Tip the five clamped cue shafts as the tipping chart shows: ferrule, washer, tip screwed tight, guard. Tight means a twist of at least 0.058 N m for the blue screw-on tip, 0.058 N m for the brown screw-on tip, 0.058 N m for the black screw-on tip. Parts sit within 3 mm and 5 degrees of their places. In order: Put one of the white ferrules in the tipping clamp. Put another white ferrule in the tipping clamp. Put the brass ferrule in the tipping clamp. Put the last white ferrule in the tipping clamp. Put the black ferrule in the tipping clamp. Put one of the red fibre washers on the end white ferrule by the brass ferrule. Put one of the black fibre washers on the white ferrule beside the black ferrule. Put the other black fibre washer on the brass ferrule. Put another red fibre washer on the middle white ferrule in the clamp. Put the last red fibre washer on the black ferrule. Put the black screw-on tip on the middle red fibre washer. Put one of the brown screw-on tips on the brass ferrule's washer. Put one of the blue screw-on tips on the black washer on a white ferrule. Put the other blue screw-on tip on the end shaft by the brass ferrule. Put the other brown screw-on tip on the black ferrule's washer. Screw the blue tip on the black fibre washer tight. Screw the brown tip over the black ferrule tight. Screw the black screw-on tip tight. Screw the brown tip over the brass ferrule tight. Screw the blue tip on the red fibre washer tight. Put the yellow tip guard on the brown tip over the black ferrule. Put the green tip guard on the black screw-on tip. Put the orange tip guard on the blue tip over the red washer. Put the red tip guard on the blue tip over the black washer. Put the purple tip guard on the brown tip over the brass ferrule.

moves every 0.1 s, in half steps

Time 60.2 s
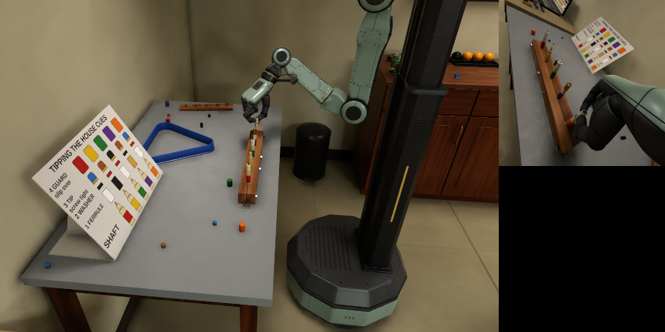C534 R507670574497600498419497441001t522541628i525568630m508554575r487551567e602652570

R498516499
R500510500
hold
R500502500
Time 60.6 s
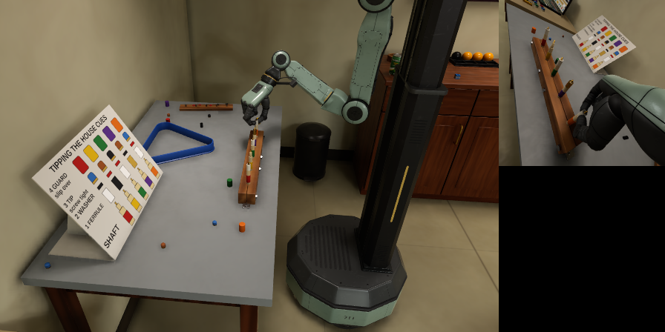C534 R507672574497600498419497441001t522541628i525568630m508554575r487551567e603652570

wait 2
Ri500497499
R500502500t500501500i500499500
Rt500499500i500501500
hold
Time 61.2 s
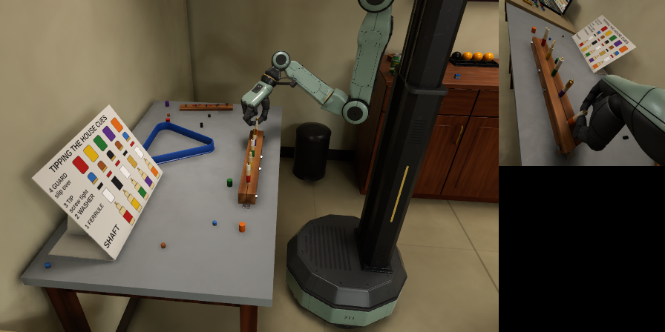C534 R507672574497600498419497441003t522539628i524569630m508554575r487551567e603652570

Rt500499500i500501500
Rt500499500i500501500
Rt500496500i499503500
R500498500t500492501i499509500m500499504r500499504
R498486503t500494500i499508500m500498508r500497507
R493474510t500498500m500498509r500497508
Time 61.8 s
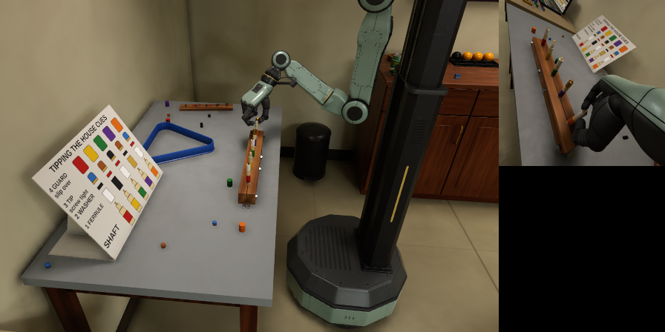C534 R507671574497600498419497441013t522533629i523577630m508553579r487550571e603652570

R478474531500498500500t501502500i500501500m499499508r500499507
R461484551500496500500t500502500m499501506r500500505
R445504566t500501500r500500504
R434522573498498499500m500501502
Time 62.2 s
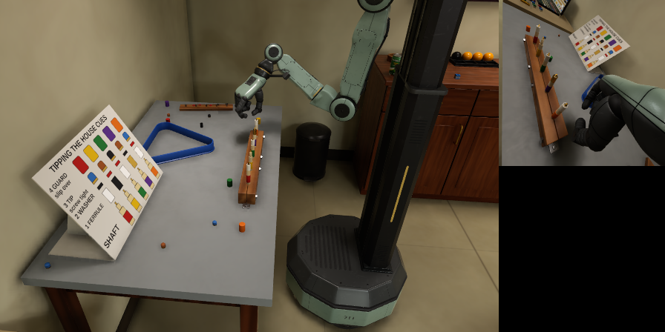C534 R499668584497600498420496440012t522534629i523578631m508552588r487548579e591651575

R426532567500500500500
R421536561m500500501
R415538552502504501500
R413540545502506501500
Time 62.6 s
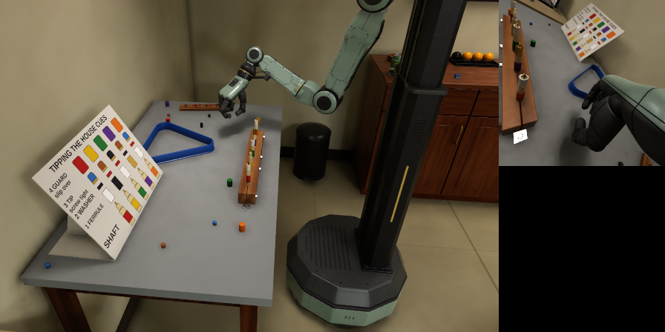C534 R482676598498600497420497440011t522535629i523578631m508553589r487548580e576648584

R411538544502506501500
R411532544503506502500
R412524543
R415520542
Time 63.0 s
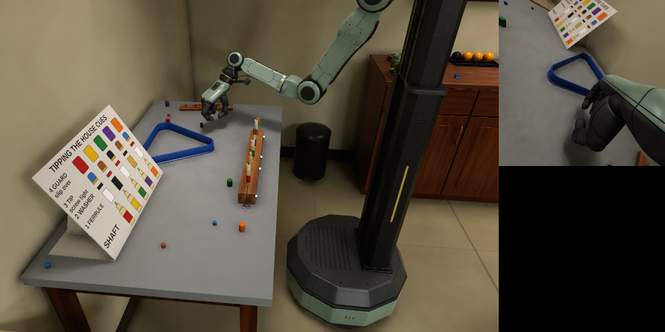C534 R462683607499600498418497443011t522535629i523578631m508553589r487548580e561640592

R425518539500498503500
R438518534500496503500
R458518524
R477520511
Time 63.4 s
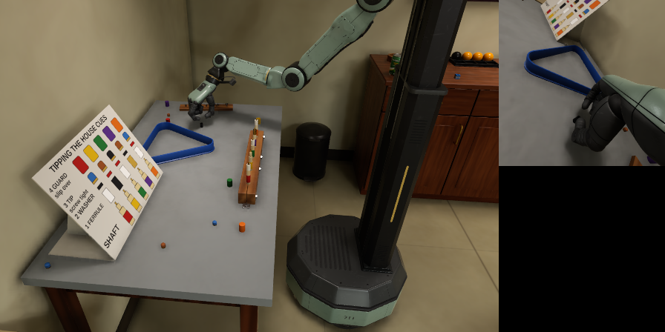C534 R449688615499600497419497441011t522535629i523578631m508553589r487548580e547631599

R490516503
R497510500
R497504500
hold
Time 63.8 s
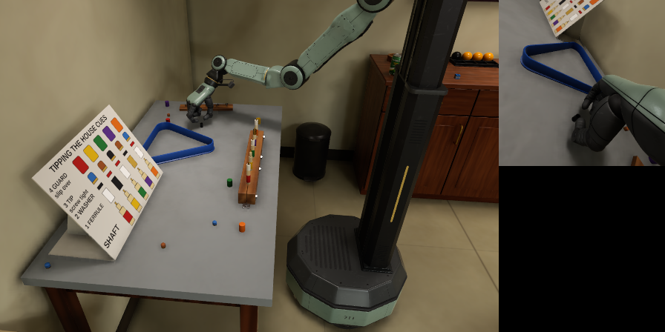C534 R447690615498600498419497441011t522535629i523578631m508553589r487548580e546630599

hold
hold
R501518498502500501500
R502534501
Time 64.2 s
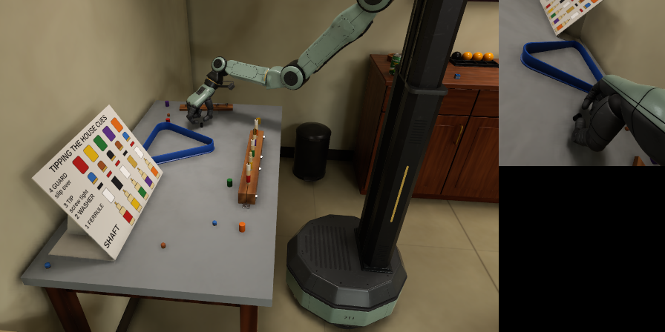C534 R447693615497600498419497441011t522535629i523578631m508553589r487548580e546630599

R502532501
R499516502
R498508499
hold
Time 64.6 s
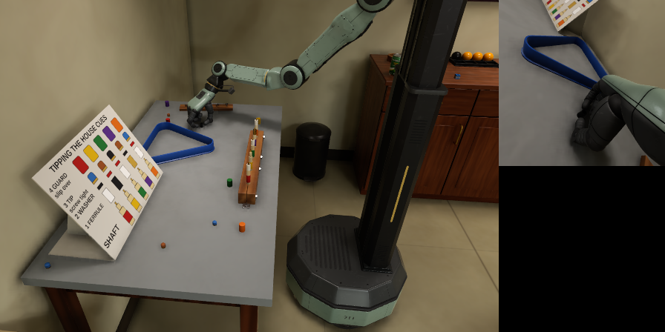C534 R447697615497600498419497441011t522535629i523578631m508553589r487548580e546630599

R500502500
hold
hold
R500498500
Rt500501500i500498500
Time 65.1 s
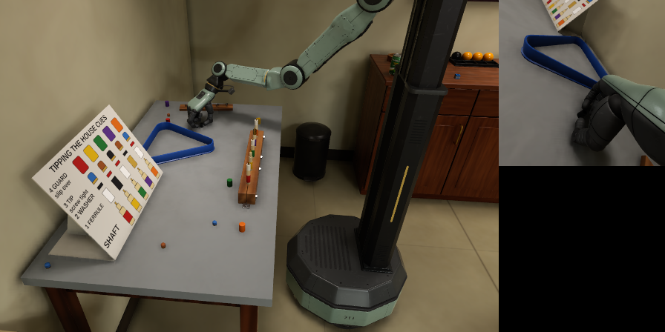C534 R447697616497600498419497441011t522535629i523578631m508553589r487548580e546630599

Rt500505500i500495500
hold
Ri501495500
Ri501495500
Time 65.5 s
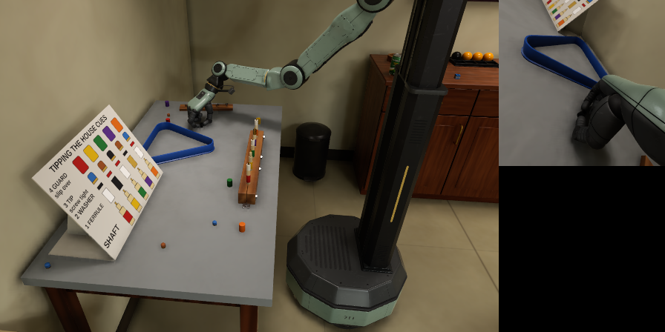C534 R447697616497600498419497441005t522539629i524574631m508553589r487548580e546630599

Rt500501500i501495500
Rt500501500i500495500
Rt500503500i500495500
Rt500500499i500499499
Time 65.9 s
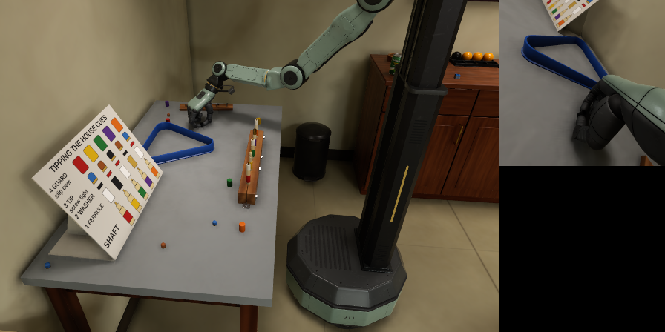C534 R447697615497600498419497441002t522540629i524569631m508553589r487548580e546630599

Rt501503498i501497498m500500497r500501497
Ri501497497m500500496r500500496
Rt501505498i501495498
Rm500500496r500500497
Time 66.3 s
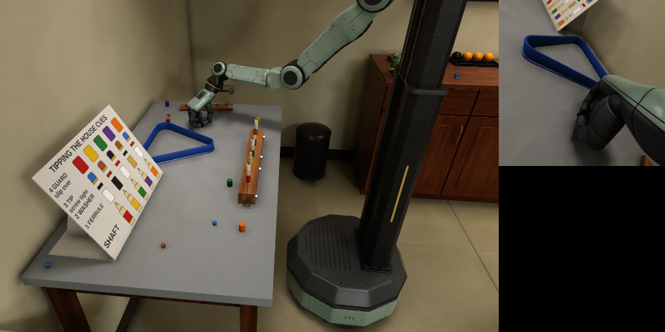C534 R447697616497600498419497441001t523540628i525568630m508553586r487548576e546630599

Rm500500496r500500497
Rt500504499r500500497
R501498498m500500496r500501497
R504484491r500501497
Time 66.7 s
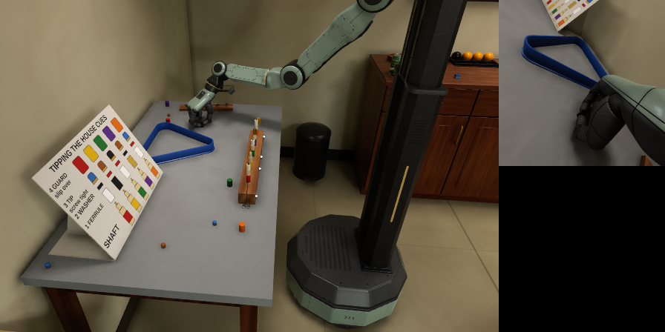C534 R447697615497600498419497441001t522540628i525568631m508553581r487549572e546630599

R509468481m500500496r500501497
R519462464500498500500
R530464442m500501497r500501498
R537470425
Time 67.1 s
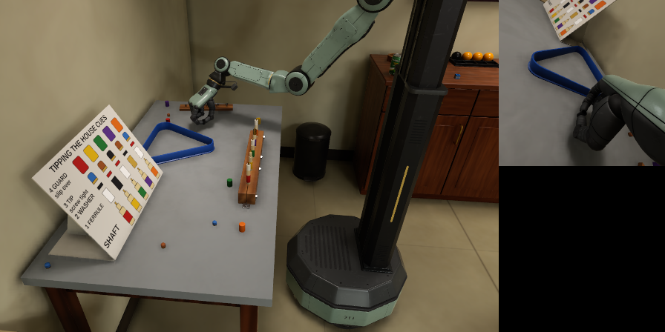C534 R451689608496600499420496441001t522541628i525568631m508553577r487550569e552635594

R541474416498498499500
R544476413r500501499
R544476413
R544474413498502499500
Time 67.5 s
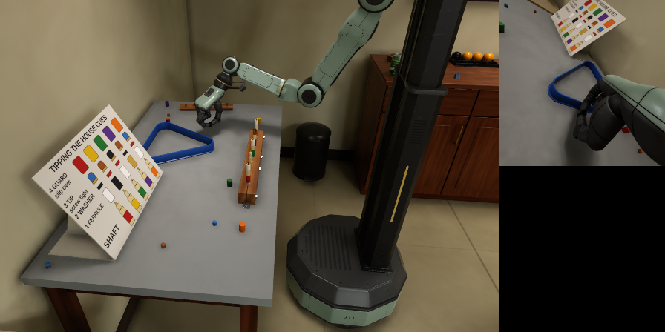C534 R460683589496600498420496440001t522541628i525568631m508554576r487551568e563643584

R545472414
R546470417498504499500
R546468417
R546468417498502499500
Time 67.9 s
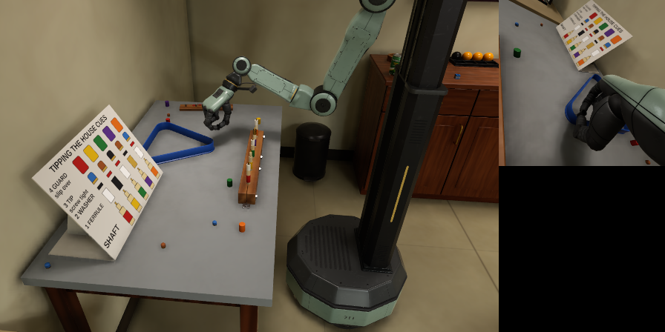C534 R471676571496600498418496442001t522541628i525568631m508554576r487551568e574648576

R546466420498504499500
R546466420
R547468418500502497500
R544470419
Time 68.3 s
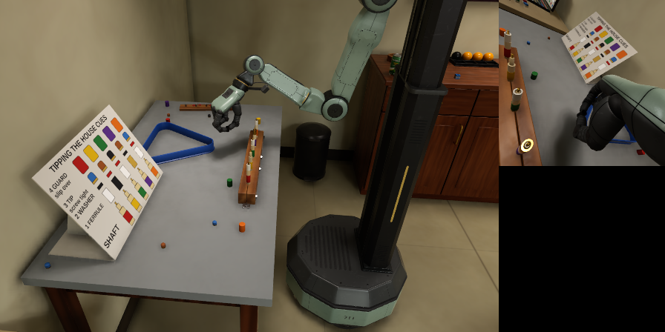C534 R481669553497600499417497445001t522541628i525568631m508554576r487551568e582650571

R546472417
R546474417
R547478415
R547482415498496499500
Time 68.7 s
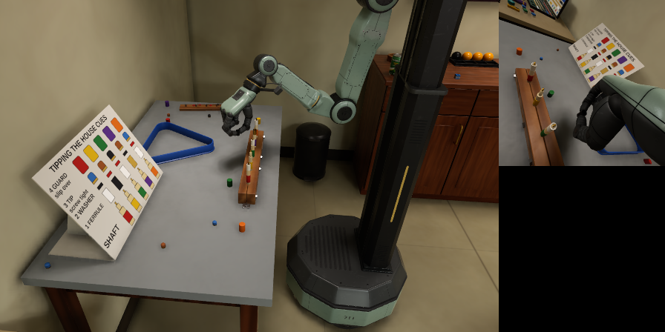C534 R490663537497600499417497445001t522541628i525568631m508554576r487551568e588651568

R546486417498494499500
R539492427497494500500
R532500439497494500500
R522508459
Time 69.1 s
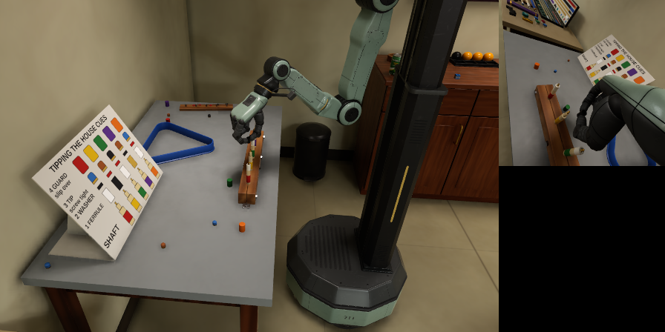C534 R500661518497600498419496441001t522541628i525568631m508554576r487551568e591651566

R513512475
R507510488
R502506497
R500504500
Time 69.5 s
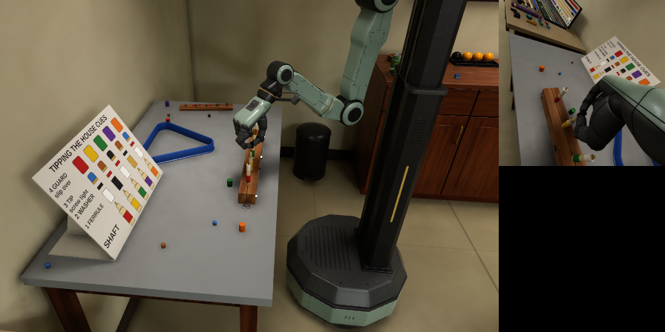C534 R502663514497600498419496441001t522541628i525568631m508554576r487551568e593652566

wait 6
R502500501
hold
hold
hold
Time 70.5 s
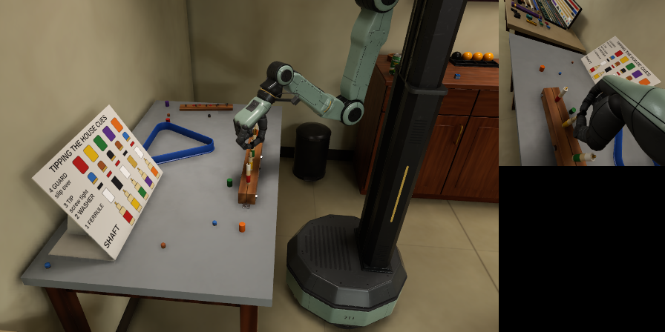C534 R502663514497600498419496441001t522541628i525568631m508554576r487551568e593652566

R497502500
R496506499
R497510500
R500512500
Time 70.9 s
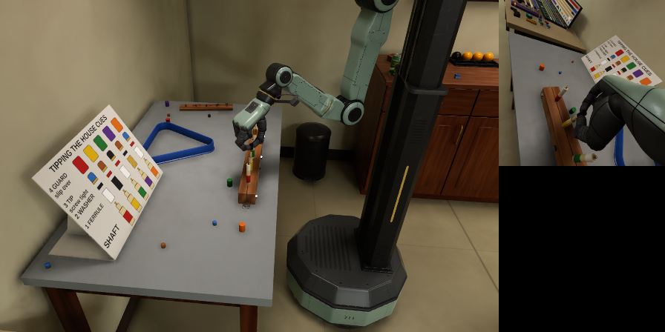C534 R502665514497600498419496441001t522541628i525568631m508554576r487551568e594652566

R500512500
R500512500
R498510499
R497508498
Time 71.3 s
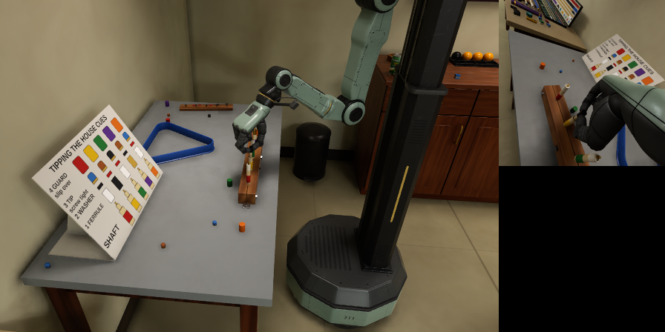C534 R501667514497600498419496441001t522541628i525568631m508554576r487551568e595652567

R500508500
R505508504
R505512504
R500516500
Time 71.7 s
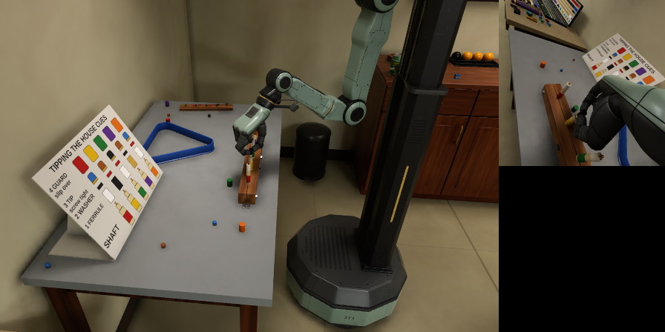C534 R502669514497600498419496441001t522541628i525568631m508554576r487551568e596652567

R500514500
R500510500
hold
hold
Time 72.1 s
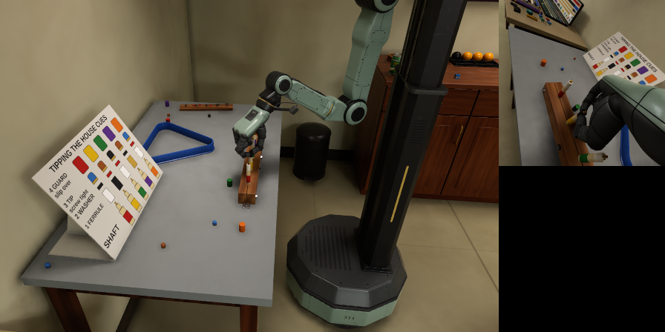C534 R502671514497600498419496441001t522541628i525568631m508554576r487551568e597652567

hold
R500502500t500502499i500498499
Rt500501500i500499500
R500502500t500499500i500501500
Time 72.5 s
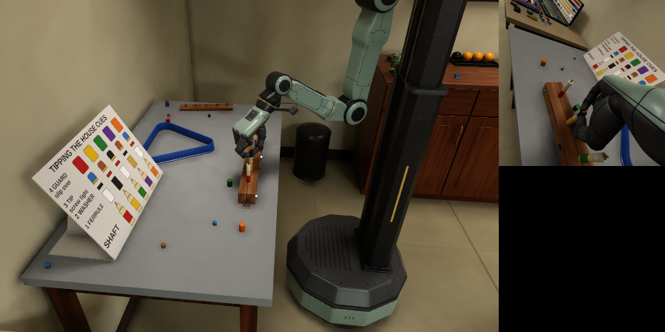C534 R502672514497600498419496441001t522540629i525569631m508554576r487551568e597652567

hold
Rt500499500i500501500
Rt500499500i500501500
Rt500494501i499506500m500500501r500500501
R500498500t500492500i499509499m500499506r500498505
R500484503t500495500i499507500m500500507r500499506
